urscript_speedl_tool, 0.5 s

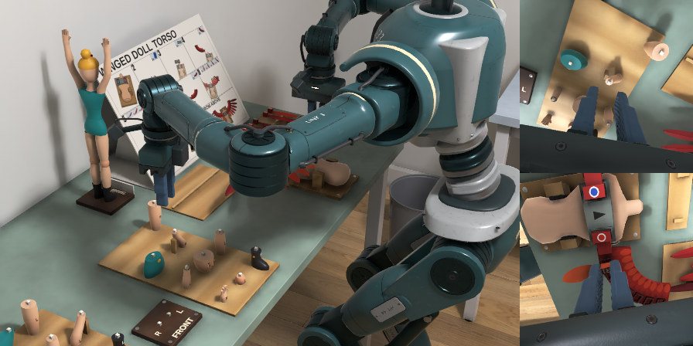R 136 803 1590, 0 100 1, -91 -1 41, 11. L -172 770 1233, 0 100 0, 29 0 96, 22. Base. Camera 909, 0 50 86, 100 -1 0

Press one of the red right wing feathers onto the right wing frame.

speedl(in_tool([-0.003, -0.001, 0.012, 0.02, -0.01, -0.02]), a=5) # right
rq_move(243) # right
speedl(in_tool([0.000, 0.000, 0.000, 0.00, 0.00, 0.00]), a=5) # left
rq_move(205) # left
set_base([0.000, 0.000, 0.000])
